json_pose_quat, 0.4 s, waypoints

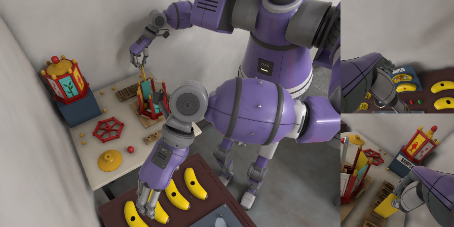R 142 -532 933, 8 -3 -100, 92 -38 9, 0, tips 15 40 124, 23 55 125, 6 55 125, -10 41 60. L 605 -7 1113, 0 0 -100, -100 0 0, 96, tips 15 12 123, 21 -106 124, 4 -106 125, -13 -107 122. Base. Camera 756 197 1632, -48 -46 -75, -61 79 -8
{"right": {"position": [0.142, -0.532, 0.933], "rotation": [0.037, 0.830, 0.556, 0.024], "gripper": 0.000, "thumb": [0.015, 0.040, 0.124], "index": [0.023, 0.055, 0.125], "middle": [0.006, 0.055, 0.125], "ring": [-0.010, 0.041, 0.060]}, "left": {"position": [0.605, -0.007, 1.113], "rotation": [0.000, 0.707, -0.707, 0.000], "gripper": 0.096, "thumb": [0.015, 0.012, 0.123], "index": [0.021, -0.106, 0.124], "middle": [0.004, -0.106, 0.125], "ring": [-0.013, -0.107, 0.122]}, "base": [0.000, 0.000, 0.000]}

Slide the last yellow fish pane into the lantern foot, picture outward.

{"right": {"position": [0.143, -0.532, 0.935], "rotation": [0.037, 0.829, 0.557, 0.024], "thumb": [0.015, 0.041, 0.123], "index": [0.023, 0.053, 0.124], "middle": [0.006, 0.054, 0.124], "ring": [-0.010, 0.042, 0.060]}, "left": {"position": [0.605, -0.007, 1.114]}}
